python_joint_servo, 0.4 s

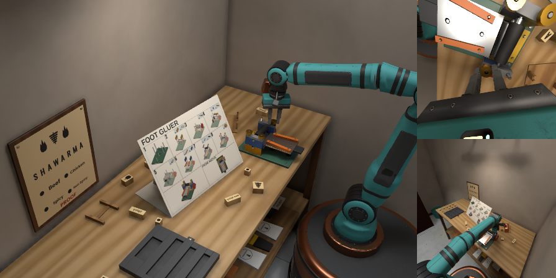R joints -4 -16 117 0 78 61, 490 31 113, 0 0 -100, 84 54 0, 24. Base. Camera -43 1501 1110, 41 -70 -58, -86 -51 2
arm.servo_j([-0.072, -0.274, 2.049, 0.000, 1.364, 1.073])
arm.gripper.move(0.024)
base.move(0.000, 0.000, 0.000)

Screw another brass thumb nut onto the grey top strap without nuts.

arm.servo_j([-0.072, -0.275, 2.050, -0.001, 1.365, 2.005])
arm.gripper.move(0.014)
